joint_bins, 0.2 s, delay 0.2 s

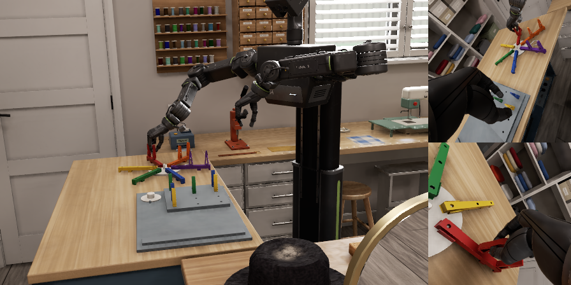R joints 36 78 -66 114 17 -61 74, 464 -428 67, 4 -27 -96, 95 -30 13, 2, tips 13 29 104, 14 48 106, 6 38 53, -8 36 47, -18 35 43. L joints 107 56 -107 128 89 -46 10, 422 99 246, 0 0 -100, -47 88 0, 12, tips 13 -22 105, 12 -57 106, 6 -37 62, -9 -33 56, -18 -33 50. Torso joints 873. Base. Camera 1462 1163 557, -62 -74 -24, -76 65 -4

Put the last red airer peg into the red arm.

127 124 128 124 127 126 129 0 128 128 128 128 128 128 128 128 128 128 128 128 128 128 128 128 127 128 127 128 128 128 37 128 128 128 128 128 128 128 128 128 128 128 128 128 128 128 128 128 128 128
